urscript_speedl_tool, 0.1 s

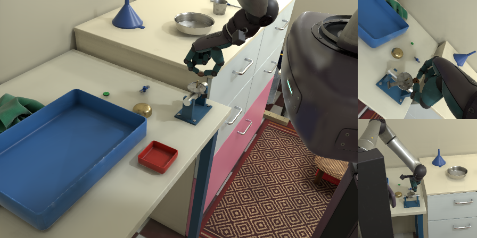R 96 475 826, -5 100 2, -94 -5 33, 5, tips 17 32 106, 18 60 109, 6 45 64, -10 42 57, -22 41 52. Camera 1373, 4 61 79, 100 -7 0

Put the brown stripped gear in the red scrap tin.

speedl(in_tool([0.000, 0.000, 0.000, 0.00, 0.00, 0.00]), a=5)
rq_move(255)
set_thumb([0.000, 0.000, 0.000])
set_index([0.000, 0.000, 0.000])
set_middle([0.000, 0.000, 0.000])
set_ring([0.000, 0.000, 0.000])
set_little([0.000, 0.000, 0.000])
